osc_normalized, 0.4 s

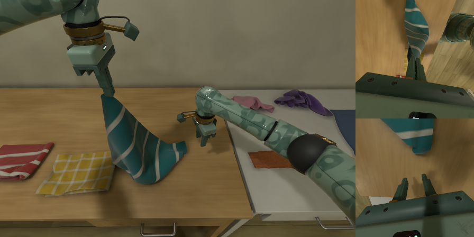R 529 -95 894, 0 0 -100, 95 30 0, 36. L 468 176 1177, 0 0 -100, -100 -1 0, 1. Base. Head 0 45. Camera 137 0 1408, 71 0 -71, 0 -100 0

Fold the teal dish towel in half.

[0.083, 0.190, -0.036, 0.001, 0.002, -0.145, 0.29, 0.000, 0.000, 0.000, 0.000, 0.000, 0.000, 0.97, 0.000, 0.000, 0.000, 0.000, 0.000]
